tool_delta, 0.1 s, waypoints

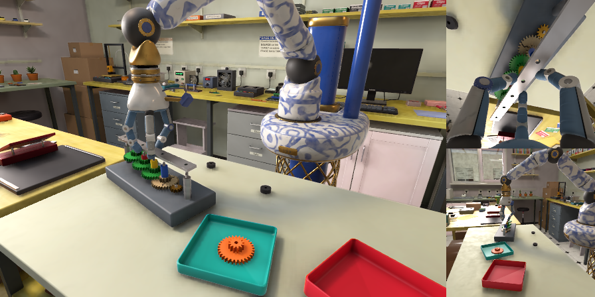R -161 213 563, 0 100 0, -69 0 -72, 39, tips 0 -14 145, 27 21 147, -27 21 147. Camera 327, 0 36 93, 100 -1 0

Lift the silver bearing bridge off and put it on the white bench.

R500500490501500500485t500512494i499494500m499494499
